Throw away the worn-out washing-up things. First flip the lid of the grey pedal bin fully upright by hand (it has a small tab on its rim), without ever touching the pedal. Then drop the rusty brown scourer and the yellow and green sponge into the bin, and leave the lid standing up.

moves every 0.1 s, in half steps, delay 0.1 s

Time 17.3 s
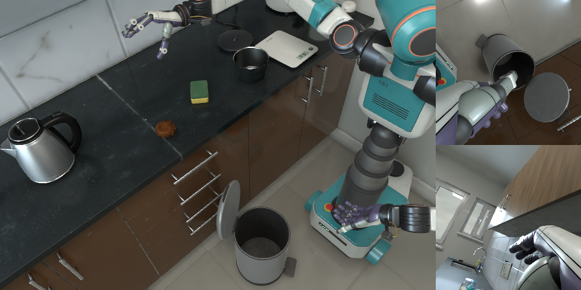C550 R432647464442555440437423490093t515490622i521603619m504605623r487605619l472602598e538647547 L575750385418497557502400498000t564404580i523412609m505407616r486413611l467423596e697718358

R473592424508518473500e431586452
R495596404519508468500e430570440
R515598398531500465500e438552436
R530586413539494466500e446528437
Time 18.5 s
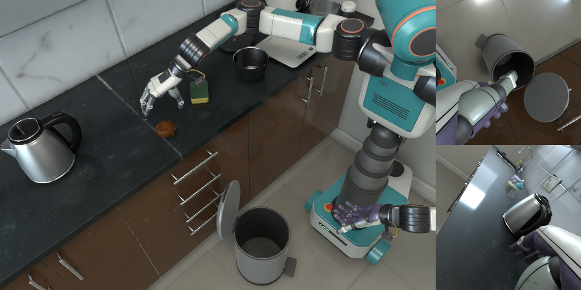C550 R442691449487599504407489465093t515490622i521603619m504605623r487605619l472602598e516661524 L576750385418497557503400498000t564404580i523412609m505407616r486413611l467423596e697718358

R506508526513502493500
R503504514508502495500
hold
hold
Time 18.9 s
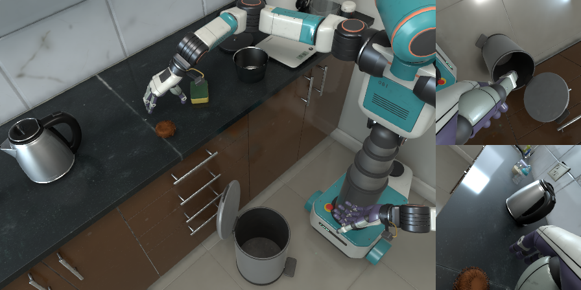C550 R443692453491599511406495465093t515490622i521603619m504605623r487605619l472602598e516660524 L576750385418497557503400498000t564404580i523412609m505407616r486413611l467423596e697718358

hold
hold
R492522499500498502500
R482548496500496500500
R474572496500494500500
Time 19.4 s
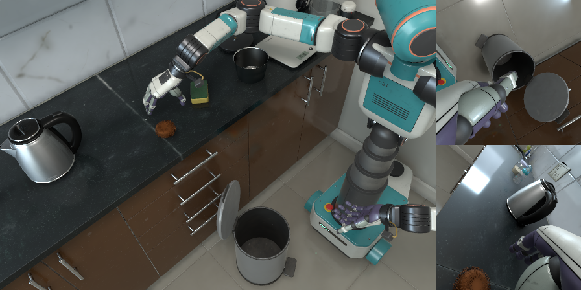C550 R441697453490599511407495464093t515490622i521603619m504605623r487605619l472602598e515662524 L576750385418497557503400498000t564404580i523412609m505407616r486413611l467423596e697718358

R472584497500492500500
R480580500
R488568501
R496554500
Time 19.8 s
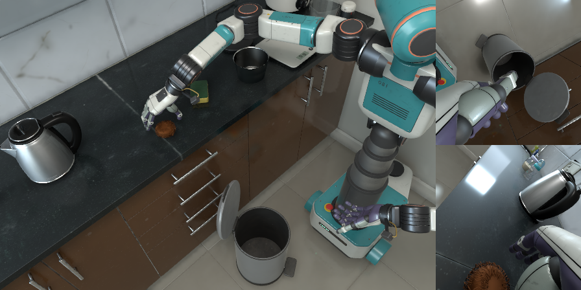C550 R436714452490599511408495461093t515490622i521603619m504605623r487605619l472602598e515666522 L576750385418497557503400498000t564404580i523412609m505407616r486413611l467423596e697718358

R498542502
R500522502
R502506500
hold
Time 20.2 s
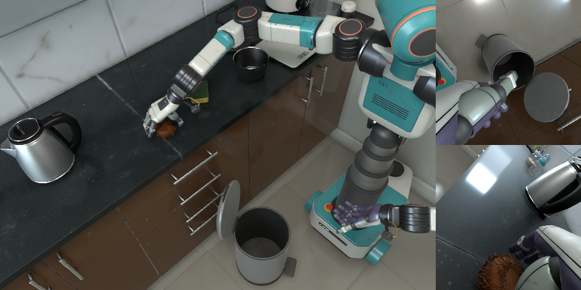C550 R436720452490599511408495461093t515490622i521603619m504605623r487605619l472602598e515667522 L576750385418497557503400498000t564404580i523412609m505407616r486413611l467423596e697718358

hold
hold
hold
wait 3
Rt500503500i500497501m500496500r500497500l500498501
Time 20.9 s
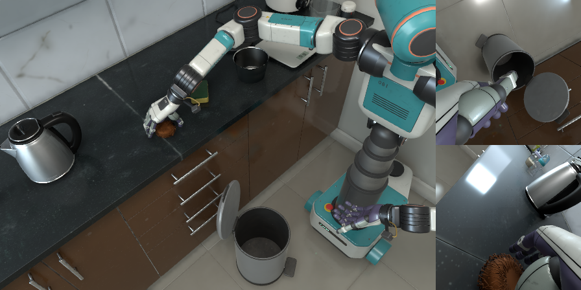C550 R436720452490599511408495461093t515490622i521603619m504605623r487605619l472602598e515667522 L576750385418497557503400498000t564404580i523412609m505407616r486413611l467423596e697718358

Rt500507500i500494502m500493500r500493500l500495503
R500498502t500510500i500491503m500490500r500490500l500493504
Rt500511500i500490503m500490500r500490500l500494503
Rt500511500i500490502m500489500r500490500l501493503
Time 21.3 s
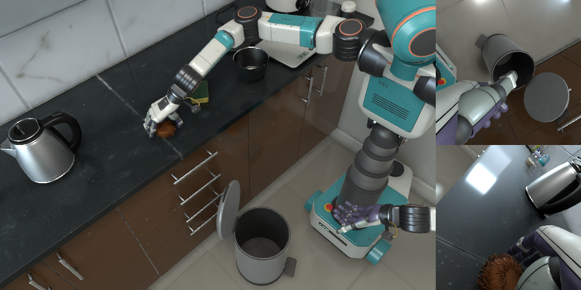C550 R436720452490599511408495461083t515498622i521596621m504596623r488597620l472596602e515667522 L575750385418497557503400498000t564404580i523412609m505407616r486413611l467423596e697718358

R502498502t500511500i500490501m500489500r500490500l501492503
Rt500510500i500489501m500489500r500489500l500491503
Rt500508500i500489500m500489500r500489500l500491503
Rt500507500i500490500m500495500r500490500l500490502
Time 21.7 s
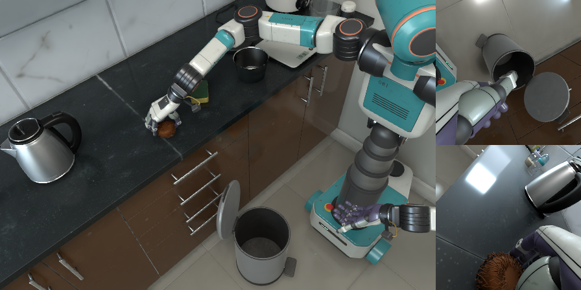C550 R436720453490599511408495461059t515510622i521584623m504583623r488583620l472586605e515667522 L576750385418497557503400498000t564404580i523412609m505407616r486413611l467423596e697718358

Rt500507500i500497500m500495500r500496500l500497501
Rt500508500i500495500m500496500r500497500l500497501
Rt500500499i500498500m500498500r500497500l500496501
Rt501505499i500494500m500497499r500495500l501494501
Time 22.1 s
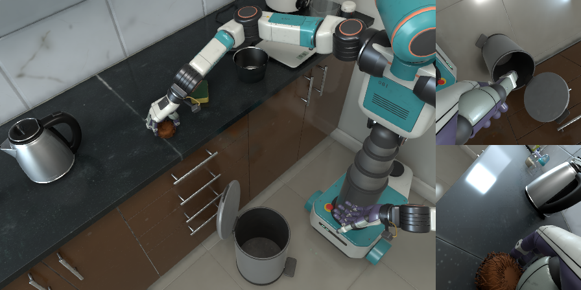C550 R436720453490599511408495461051t515513623i521580623m504578623r488576620l472579607e515667522 L576750385418497557503400498000t564404580i523412609m505407616r486413611l467423596e697718358

Ri500494500m500497499
R504488498l500497500
R512472495t500506499i499495500m500497500r500498500
R521450490t500506499i499494500m500496500r500498500l500498500e503484506
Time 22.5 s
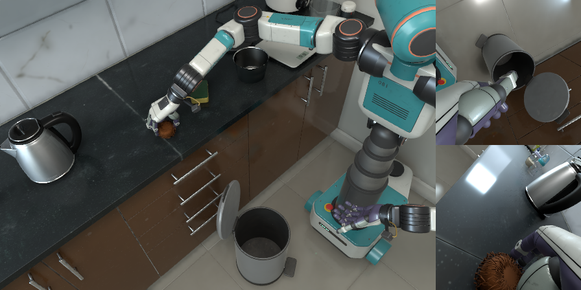C550 R436719452490599511408495461049t515513622i522578623m504576623r488572620l473574608e515667522 L576750385418497557503400498000t564404580i523412609m505407616r486413611l467423596e697718358

R529434487e503480506
R529430487e503480506
R525440490t500507499i500492499m500495499r500497500l500497500
R518460494
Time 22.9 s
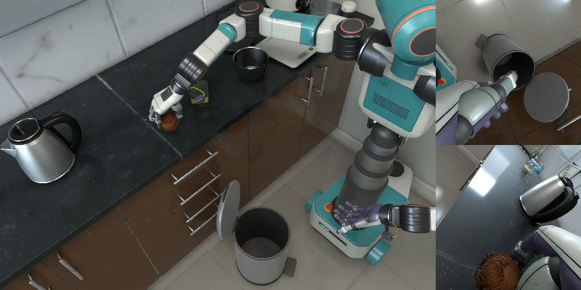C550 R443705449490599511408495461046t515515622i521577623m504575623r488570620l473572608e515662523 L576750385418497557503400498000t564404580i523412609m505407616r486413611l467423596e697718358

R508482497
R502496500t500507499
hold
hold
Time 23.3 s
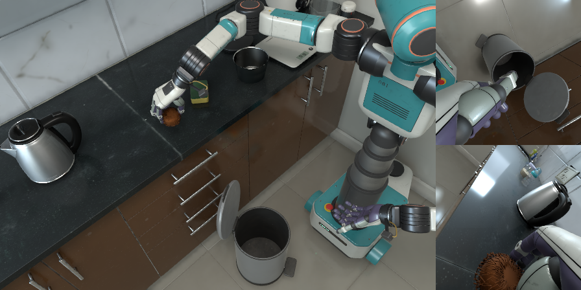C550 R444701449490599511408495461044t515515622i521575623m504572623r488567620l472569608e515662523 L576750385418497557503400498000t564404580i523412609m505407616r486413611l467423596e697718358

R523500488500502502500
R548502473502504502500
R571502461504508502500
R586504454506512501500
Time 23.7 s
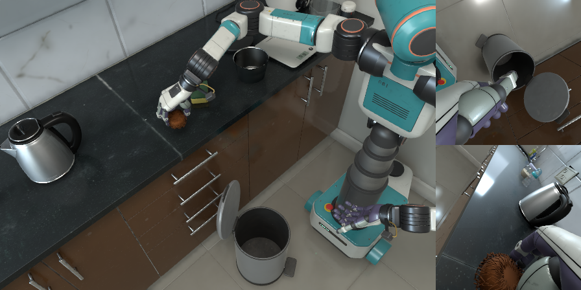C550 R453702444489599513407494464043t515515622i521575623m504572623r488567620l472569608e515662523 L576750385418497557503400498000t564404580i523412609m505407616r486413611l467423596e697718358

R596506449506512501500
R598506449506512501500
R600508448506512501500e475502450
R597514447506512501500e472504436
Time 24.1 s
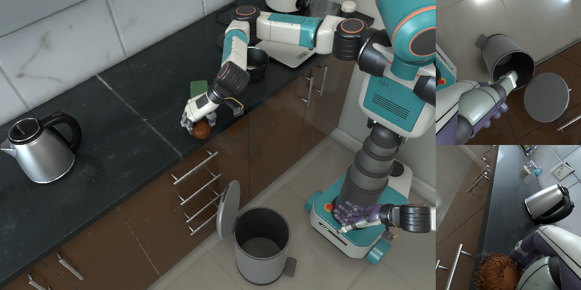C550 R475704433489598518404494472043t515515622i521575623m504572623r488567620l472569608e511664514 L576750385418497557503400498000t564404580i523412609m505407616r486413611l467423596e697718358

R596520449506514501500e471510426
R594528451506514501500e474518414
R592534451506512501500e477520408
R592544451506512499500e481508401
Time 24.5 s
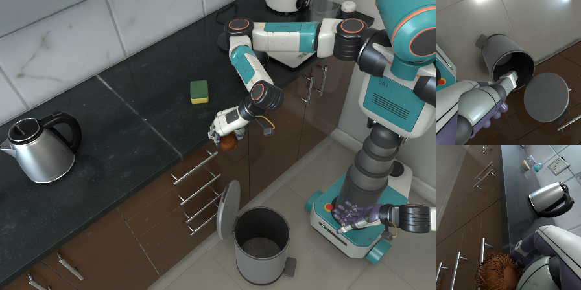C550 R493708423489597522402493481043t515515622i521575623m504572623r488567620l472569608e506666501 L576750385418497557503400498000t564404580i523412609m505407616r486413611l467423596e697718358

R586554456506512499500e486496399
R580560458506512501500e492486394
R573572463506510501500e500492396
R565580468504510502500e507506403
